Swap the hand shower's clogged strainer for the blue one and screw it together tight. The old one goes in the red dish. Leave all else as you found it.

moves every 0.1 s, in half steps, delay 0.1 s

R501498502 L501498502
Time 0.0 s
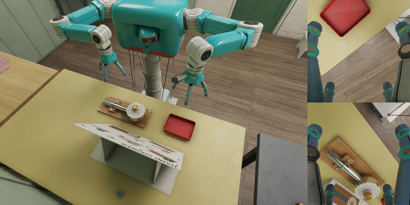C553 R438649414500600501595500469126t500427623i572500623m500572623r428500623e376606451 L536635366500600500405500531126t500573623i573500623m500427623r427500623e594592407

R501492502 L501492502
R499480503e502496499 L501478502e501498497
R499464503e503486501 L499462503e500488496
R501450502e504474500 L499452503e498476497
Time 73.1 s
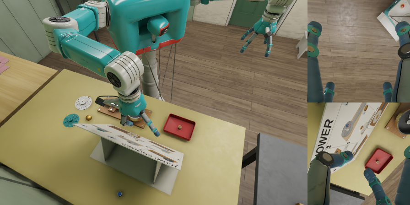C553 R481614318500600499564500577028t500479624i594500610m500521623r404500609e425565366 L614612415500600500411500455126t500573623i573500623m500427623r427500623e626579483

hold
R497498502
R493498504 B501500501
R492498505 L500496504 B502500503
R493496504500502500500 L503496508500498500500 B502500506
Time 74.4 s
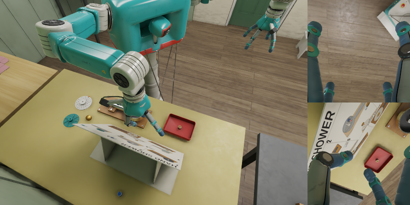C553 R484615318500600499561501579028t500479624i594500610m500521623r404500609e423564357 L622612424500600500416501446126t500573623i573500623m500427623r427500623e627579494

R451496519500508500500 L500496504 B508505516
R449496520500508500500 L502496506 B509506516
R447498521500508500500 L503498505500498500500 B509507515
R445498521500508500500 L504498502 B509508514
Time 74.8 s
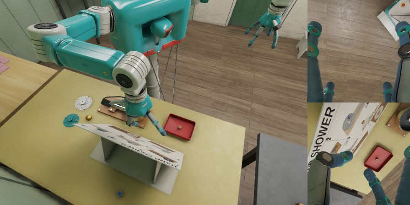C553 R486614318500600499561500579028t500479624i594500610m500521623r404500609e420563351 L627612431500600500419501441126t500573623i573500623m500427623r427500623e627578500

R440498521500508500500e441492519 B509508515
R438498522500510500500e442490520 L500496504 B509509514
R437496523500510500500 L502498503 B509510514
R438496525501510502500 L502498503 B509511514
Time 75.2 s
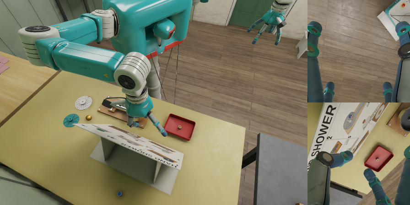C553 R486615317500600499561500579028t500479624i594500610m500521623r404500609e418562346 L632612437500600500424501435126t500573623i573500623m500427623r427500623e627578506

R437498523501510502500 L501498502 B509512513
R434498523500510500500 L503498501500502500500 B509513512
R432498524500510500500 B508514511
R432498524500510500500 L500496500 B508515509
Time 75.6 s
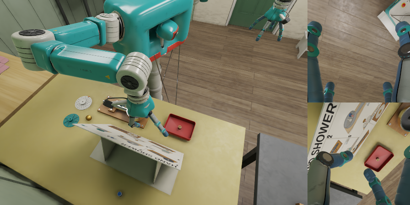C553 R487614317500600499561501580028t500479624i594500610m500521623r404500609e417562341 L638612444500600501430500429126t500573623i573500623m500427623r427500623e626578513

R435498524500510500500 L500496500 B508516510
R438498525502510499500 B508517508
R438498522503510501500 L503500498500502500500 B507518506
R437498521501510502500 L501498497 B507518505
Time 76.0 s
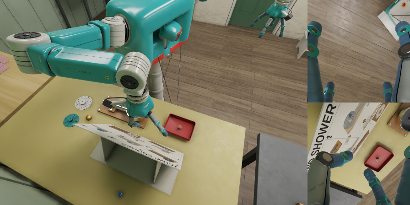C553 R486615317501600500561500579028t500479624i594500610m500521623r404500609e416562338 L642612451500600501435500424126t500573623i573500623m500427623r427500623e625579518

R437498521500510500500 L498496497 B507519504
R443496522500508500500 L500496500 B506520503
R446496520500508500500 L502498499500502500500 B505521501
R448498519500508500500 B504521503
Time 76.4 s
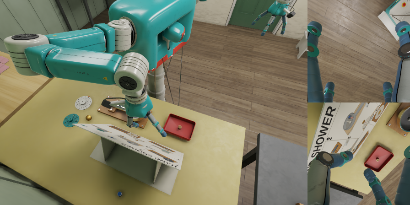C553 R485614317500600500562500579028t500479624i594500610m500521623r404500609e414562339 L646613455500600501439500421126t500573623i573500623m500427623r427500623e624579522

R452498518500506500500 L499496503 B504522502
R459498517500506500500 L500496504 B503522503
R465498515501506502500e473508524 B502523501
R466498514501506502500e473514522 L500498500 B502523502
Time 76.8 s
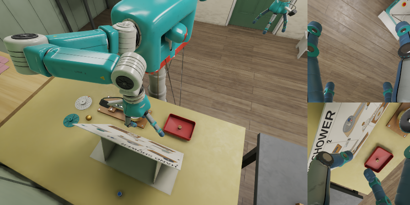C553 R483615317500600499563500578028t500479624i594500610m500521623r404500609e413563340 L649612459500600500441500419126t500573623i573500623m500427623r427500623e624579524

R470498512500504500500e478508521 L498496504 B501524502
R474498512500504500500 L498496501 B500524498
R476496511500504500500 B499525500
R484496505 L500498500 B498525500
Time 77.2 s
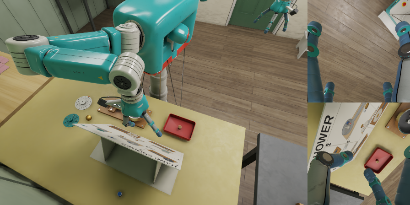C553 R481614318500600500564500577028t500479624i594500610m500521623r404500609e412565342 L650612461500600500443500418126t500573623i573500623m500427623r427500623e624579525

R490498504 L499498503 B498525501
L499498503
R499498503 L499498503
L497496502
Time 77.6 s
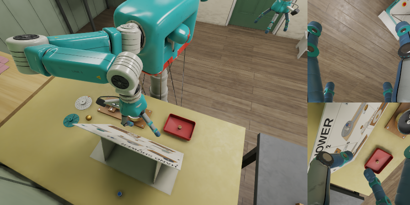C553 R481614318500600500564500577028t500479624i594500610m500521623r404500609e412565342 L651613461500600501443500418126t500573623i573500623m500427623r427500623e625579525

hold
hold
hold
hold
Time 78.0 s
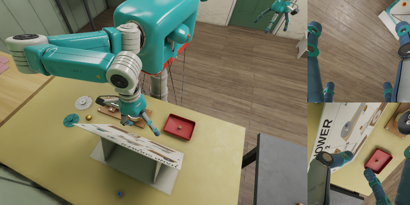C553 R481614318500600500564500577028t500479624i594500610m500521623r404500609e412565342 L651612461500600501443500418126t500573623i573500623m500427623r427500623e625579525

hold
R490498485 B500500500
R481498462
R473500434 L502500496
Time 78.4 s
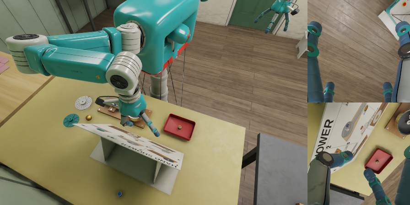C553 R479614315500600499565500576028t500479624i594500610m500521623r404500609e411565343 L652612459500600500442500418126t500573623i573500623m500427623r427500623e626579523

R464498421500498500500 L495496510500498500500
R455496415
R453498407
R454502404 L502500496
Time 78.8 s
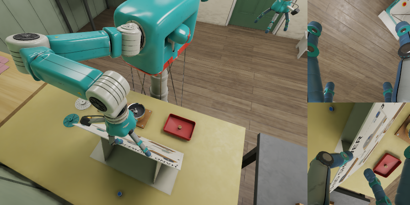C553 R471614297500600500564500577028t500479624i594500610m500521623r404500609e413564340 L651612462500600500444500417126t500573623i573500623m500427623r427500623e625579525

R455506410 L502500496
R456518423 L499496498500502500500
R460534437497502499500 L497496499
R472554452
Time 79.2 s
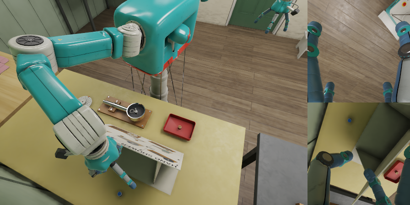C553 R462618279500600500563500577028t500479624i594500610m500521623r404500609e418564336 L651612461500600501444500417126t500573623i573500623m500427623r427500623e625579525

R483570466
R491586482500500500500 L500498500
R494596494
R497602499
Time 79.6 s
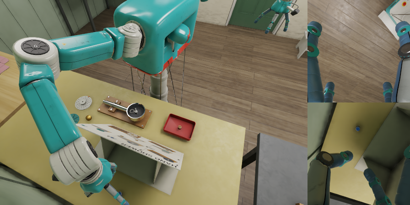C553 R459636272500600500564500577028t500479624i594500610m500521623r404500609e422565332 L651612461500600501443500418126t500573623i573500623m500427623r427500623e625579525

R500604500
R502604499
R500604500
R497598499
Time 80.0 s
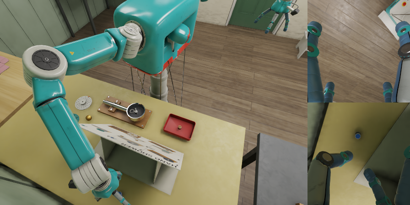C553 R459660272500600500564500577028t500479624i594500610m500521623r404500609e429569325 L651612461500600501444500417126t500573623i573500623m500427623r427500623e625579525

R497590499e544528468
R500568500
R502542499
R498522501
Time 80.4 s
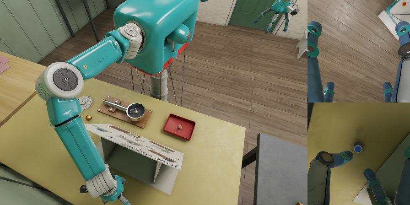C553 R459678272500600500564500577028t500479624i594500610m500521623r404500609e436574319 L651612461500600501443500417126t500573623i573500623m500427623r427500623e625579524

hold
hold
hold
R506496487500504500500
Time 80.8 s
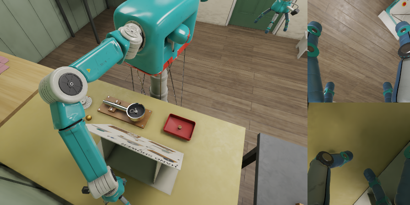C553 R459679272500600500564500577028t500479624i594500610m500521623r404500609e437575319 L651612461500600501444500417126t500573623i573500623m500427623r427500623e625579524

R513496473500510500500
R519498459500512500500
R521498451500514500500
R518496458500512500500
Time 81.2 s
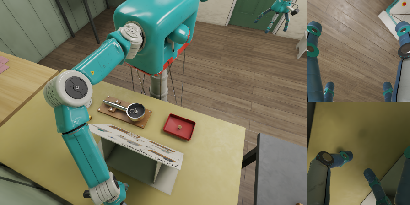C553 R462679265500600500569500572028t500479624i594500610m500521623r404500609e443579316 L651612461500600501443500417126t500573623i573500623m500427623r427500623e625579524

R515496467500510500500
R507498481
hold
hold
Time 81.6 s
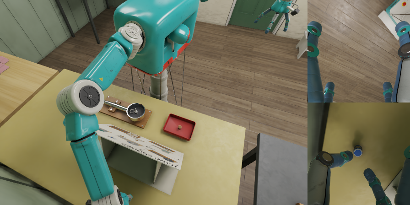C553 R465679259500600500574500568028t500479624i594500610m500521623r404500609e447582314 L651612461500600501443500417126t500573623i573500623m500427623r427500623e625579524

hold
R500510500498502501500
R502526499
R502536499
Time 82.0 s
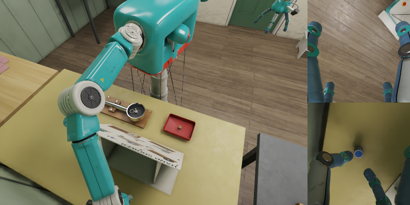C553 R465682259500600500574500567028t500479624i594500610m500521623r404500609e448584314 L651612461500600501444500417126t500573623i573500623m500427623r427500623e625579524

R502540499499502498500
R500532500
R498518501
R498506501
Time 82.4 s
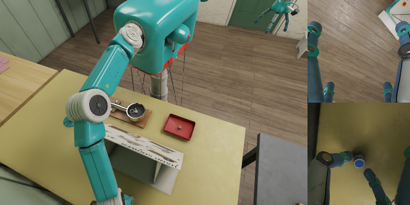C553 R465690258500600500575500567028t500479624i594500610m500521623r404500609e450589313 L651612461500600501443500417126t500573623i573500623m500427623r427500623e625579524

hold
hold
Rt500505499i502500498m500497500
Rt500506499m500496500
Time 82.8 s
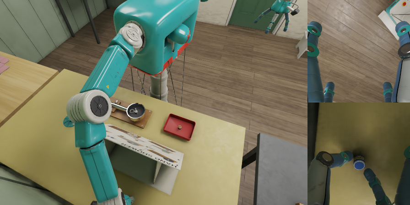C553 R465690258500600499575500567027t500480623i594500610m500520623r404500609e450589313 L651612461500600501444501417126t500573623i573500623m500427623r427500623e625579524

Rt500506500
Rt500504500m500496500
Rt500504500m500496500
Rt500505500m500496500
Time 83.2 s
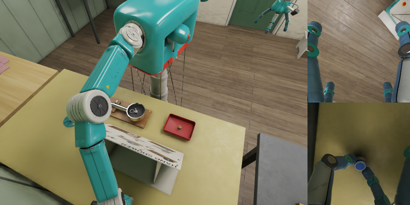C553 R465690258500600499575500567016t500486623i594500611m500516623r404500609e450589313 L651612461500600501444501417126t500573623i573500623m500427623r427500623e625579524

Rt500501500m500499500
Rt500502498i501500499m500496498r501500501
Rt500501498r502500502
R500490500t500504499i499500500m500495498
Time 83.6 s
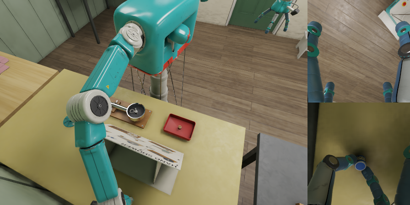C553 R465690258500600499575500567015t500487623i593500611m500515623r405500610e450589313 L651612461500600501443501417126t500573623i573500623m500427623r427500623e625579524

R501480502r502500502
R499472503
R498472501e497478502
R498482501
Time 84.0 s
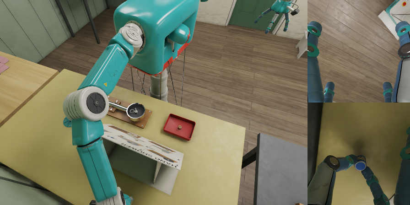C553 R465685259500600499575500567014t500488624i589500614m500515623r407500611e449585313 L651612461500600501443500417126t500573623i573500623m500427623r427500623e625579525

R500492500
hold
hold
R499478503
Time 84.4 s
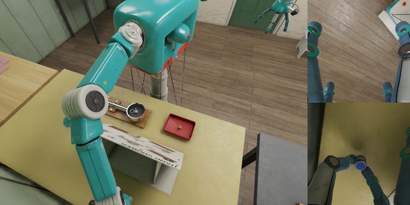C553 R465685259500600499575500567014t500488624i589500614m500515623r407500611e449585313 L651612461500600501443501418126t500573623i573500623m500427623r427500623e625578525

R499458506
R499434510
R500412512
R500400512
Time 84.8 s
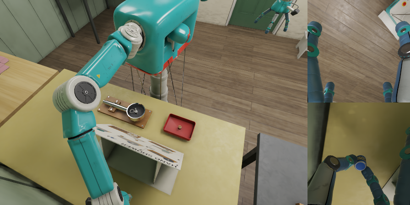C553 R465671260500600499575500567014t500488624i589500614m500515623r407500611e443576316 L651612461500600501443501417126t500573623i573500623m500427623r427500623e625578525

R501396513
R501394513
R500394514
R500396514
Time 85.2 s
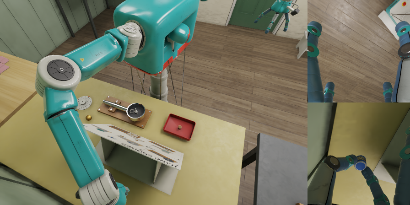C553 R466648263500600499575501567014t500488624i589500614m500515623r407500611e433568323 L651612461500600501443501417126t500573623i573500623m500427623r427500623e625578525

R501396513502498499500
R503402519502494499500
R505410527501492502500
R507422538501490502500e474502519
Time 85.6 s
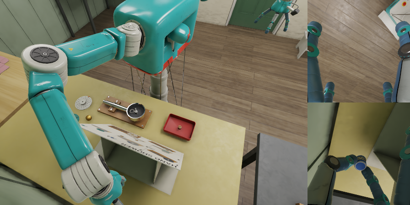C553 R467626267500600499572501569014t500488624i589500614m500515623r407500611e427564328 L651612461500600501443501418126t500573623i573500623m500427623r427500623e625578525

R512436549502488499500
R516450563502488499500
R518464574501490502500
R523480585500490500500
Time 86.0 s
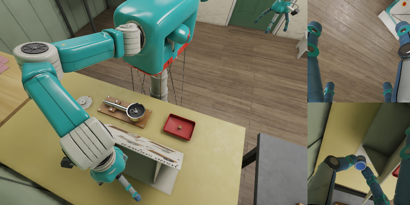C553 R470615280500600499566501575014t500488624i589500614m500515623r407500611e420566333 L651612461500600501443501418126t500573623i573500623m500427623r427500623e625579524

R525492593500488500500
R527496599502488499500
R525498600502488499500e477516519
R526500597502488499500
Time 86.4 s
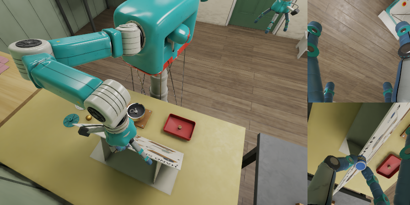C553 R476614302500600499559501581014t500488624i589500614m500515623r407500611e413568339 L651612461500600501443501417126t500573623i573500623m500427623r427500623e625579524

R525500588502490499500
R518500569503492501500
R511500547501494502500
R506498525500496500500
